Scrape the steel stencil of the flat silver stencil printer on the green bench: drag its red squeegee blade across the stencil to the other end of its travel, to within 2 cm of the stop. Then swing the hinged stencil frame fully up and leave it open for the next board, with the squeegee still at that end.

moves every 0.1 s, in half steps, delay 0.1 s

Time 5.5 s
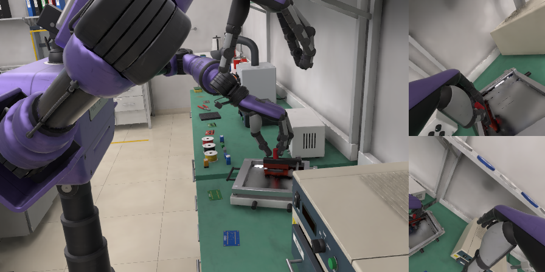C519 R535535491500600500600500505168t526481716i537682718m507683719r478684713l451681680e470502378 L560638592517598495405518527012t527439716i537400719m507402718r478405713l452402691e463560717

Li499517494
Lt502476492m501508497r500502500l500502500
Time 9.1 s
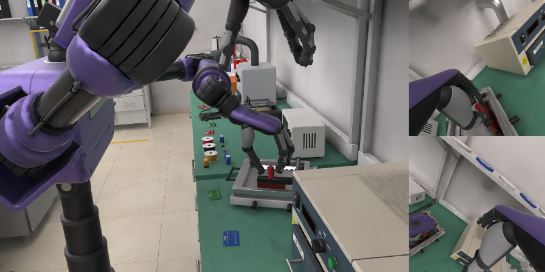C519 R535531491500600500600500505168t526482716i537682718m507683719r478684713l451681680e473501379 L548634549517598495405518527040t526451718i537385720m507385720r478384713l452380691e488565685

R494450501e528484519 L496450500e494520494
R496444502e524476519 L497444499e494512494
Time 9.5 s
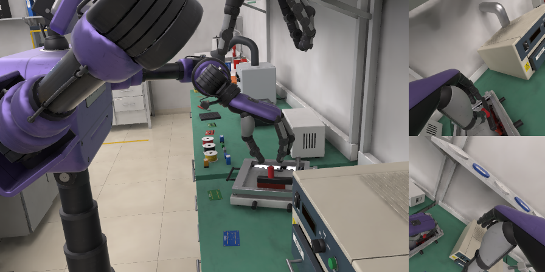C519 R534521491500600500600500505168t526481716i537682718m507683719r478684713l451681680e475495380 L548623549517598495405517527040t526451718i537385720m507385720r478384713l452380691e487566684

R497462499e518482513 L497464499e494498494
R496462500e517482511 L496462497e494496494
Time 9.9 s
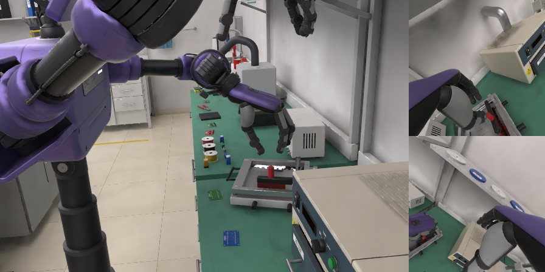C519 R535512491500600500600500505168t526481716i537682718m507683719r478684713l451681680e476488381 L548615549517598495405517527040t526451718i537385720m507385720r478384713l452380691e486563683

R496458502e517478511 L497458499e493492492
R496456502e517476511 L497458499e495490491
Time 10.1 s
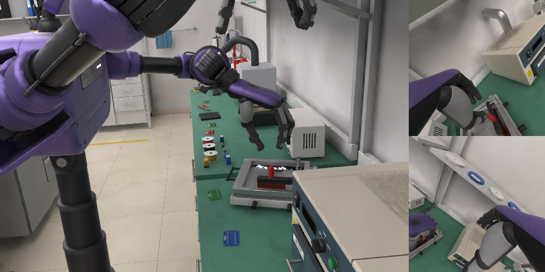C519 R535508491500600500600500505168t526481716i537682718m507683719r478684713l451681680e476484381 L548611550517598495405517527040t526451718i537385720m507385720r478384713l452380691e485562683

R496454500e516474512 L497458499e495490491
R496456500e516476512 L497458499e495490491
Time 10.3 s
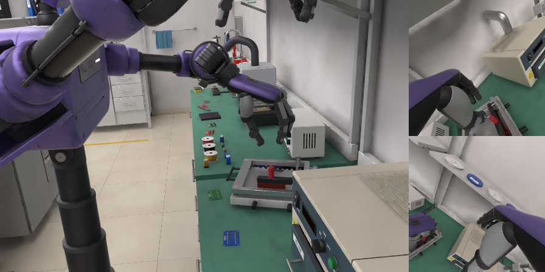C519 R535504491500600500600500505168t526481716i537682718m507683719r478684713l451681680e477480382 L548606550517598495405517527040t526451718i537385720m507385720r478384713l452380691e485560682

R496458500e517478511 L497458499e495492491
R498460501e517478511 L497458499e494490489
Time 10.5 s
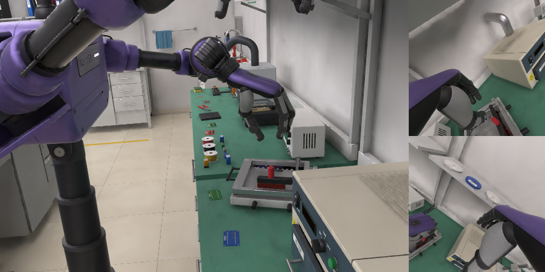C519 R535499491500600500600500505168t526481716i537682718m507683719r478684713l451681680e477477382 L548602550517598495405517527040t526451718i537385720m507385720r478384713l452380691e484558681

R498458501e517476511 L497458499e494490489
R496456500e517476511 L497458499e494490489
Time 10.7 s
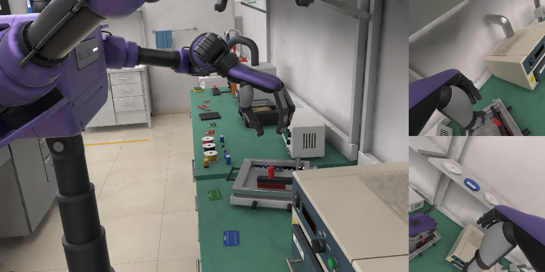C519 R535496491500600500600500505168t526481716i537682718m507683719r478684713l451681680e477475382 L548599549517598495405517527040t526451718i537385720m507385720r478384713l452380691e484557681

R494456501e517476511 L496458500e494492489
R496458502e517476511 L497456499e493492488
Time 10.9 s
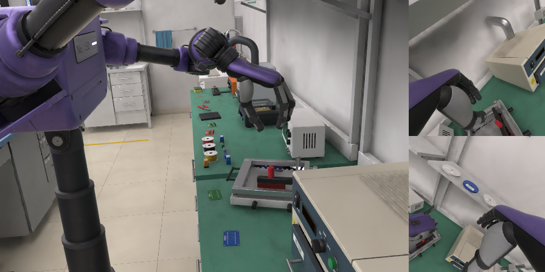C519 R535491491500600500600500505168t526481716i537682718m507683719r478684713l451681680e478471382 L548594549517599495405517527040t526451718i537385720m507385720r478384713l452380691e483556680

R496456502e518476513 L496458497e492496486
R497458499e517478511 L497460499e491500484
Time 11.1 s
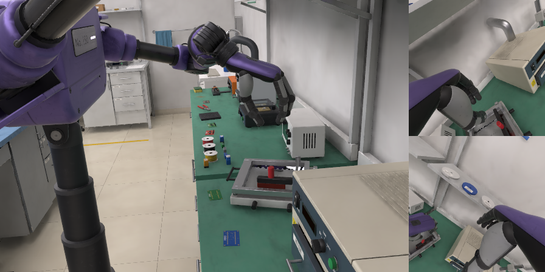C519 R535486491500600500600500505168t526482716i537682718m507683719r478684713l451681680e479465383 L548589550517598495405517527040t526451718i537385720m507385720r478384713l452380691e482554679

R496466500e518482508 L497468499e489504483
R496478500e519494510 L496476497e489514483
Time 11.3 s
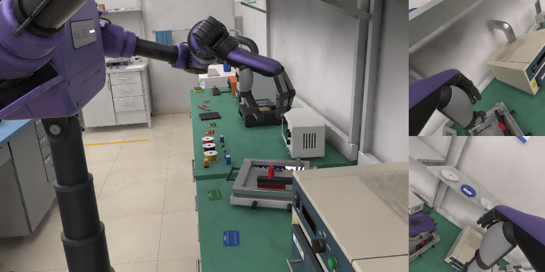C519 R535482491500600500600500505168t526482716i537682718m507683719r478684713l451681680e479462383 L548585550517598495405517527040t526451718i537385720m507385720r478384713l452380691e481554677

R496488500e517506511 L497488499e490526482
Re516514512 Le495526487
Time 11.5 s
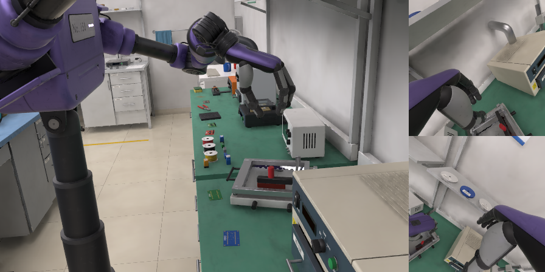C519 R535480491500600500600500505168t526481716i537682718m507683719r478684713l451681680e480461383 L548582549516598495405517527040t526451718i537385720m507385720r478384713l452380691e480556676

hold
hold
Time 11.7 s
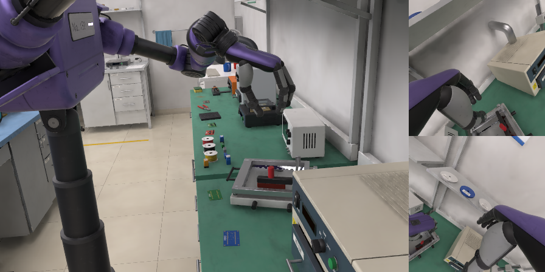C519 R535480491500600500600500505168t526481716i537682718m507683719r478684713l451681680e480462383 L548583550516599495405517527040t526451718i537385720m507385720r478384713l452380691e480557675

hold
L489504501500500496500t500498500i500503500m500502500r500501500l500502500
